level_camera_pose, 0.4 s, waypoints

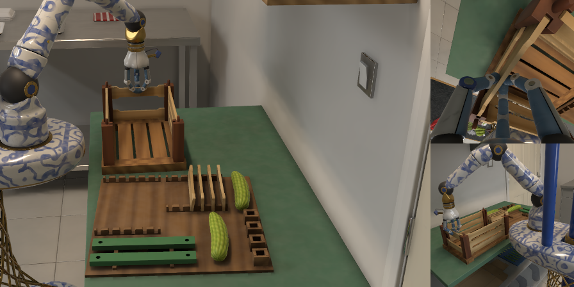R -258 806 2112, 1 100 1, 15 1 -99, 2, tips 0 -13 146, 5 5 143, -5 5 144. Base. Camera 956, 1 43 90, 100 -2 0
R436702778501600501515501401002t500500500i500500500m500500500 B500500500

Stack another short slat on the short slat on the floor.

R436712778501600502515502401018t500523486i477485480m523484480
